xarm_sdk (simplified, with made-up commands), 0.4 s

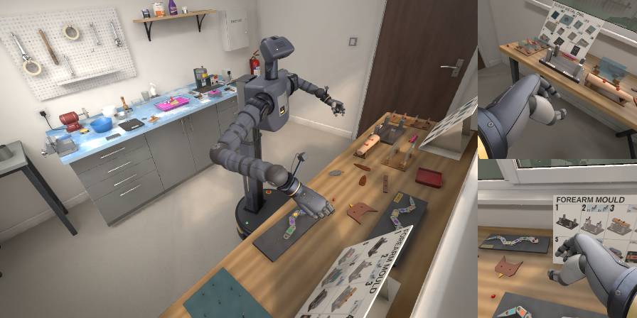R 513 -562 202, 27 56 -79, 90 -43 0, 19, tips 15 23 124, 15 71 126, 6 43 74, -10 40 66, -21 39 60. L 359 459 101, 39 -69 -61, -86 -50 1, 15, tips 15 -26 124, 15 -68 126, 7 -43 74, -10 -40 66, -21 -39 60. Base. Camera 601 -1178 824, -47 68 -56, 85 52 -9
right.set_servo_cartesian([512.7, -561.6, 202.3, -180.0, -38.1, 64.3])
right.set_gripper_position(171)
right.move_thumb(15.3, 22.7, 124.4)
right.move_index(15.3, 70.9, 125.8)
right.move_middle(6.2, 43.2, 74.2)
right.move_ring(-9.6, 39.8, 66.1)
right.move_little(-21.0, 39.3, 59.6)
left.set_servo_cartesian([358.5, 459.0, 101.0, 179.4, -52.2, -59.3])
left.set_gripper_position(133)
left.move_thumb(15.0, -25.7, 124.5)
left.move_index(14.9, -68.1, 125.6)
left.move_middle(6.7, -43.2, 73.9)
left.move_ring(-9.9, -40.1, 66.0)
left.move_little(-21.1, -38.9, 59.6)
base.move(0.0, 0.0, 0.0)

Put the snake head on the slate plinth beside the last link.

right.set_servo_cartesian([513.3, -561.4, 202.2, -180.0, -38.1, 64.3])
right.move_thumb(15.7, 21.9, 124.4)
right.move_index(15.2, 70.7, 125.8)
right.move_middle(6.1, 43.1, 73.6)
right.move_ring(-9.6, 39.8, 66.2)
right.move_little(-20.7, 39.4, 59.7)
left.set_servo_cartesian([358.6, 459.0, 101.0, 179.4, -52.2, -59.3])
left.set_gripper_position(135)
left.move_thumb(14.9, -25.8, 124.5)
left.move_index(14.8, -68.3, 125.6)
left.move_middle(6.6, -43.5, 73.4)
left.move_little(-21.5, -39.0, 59.1)
base.move(-19.2, -0.4, 2.8)
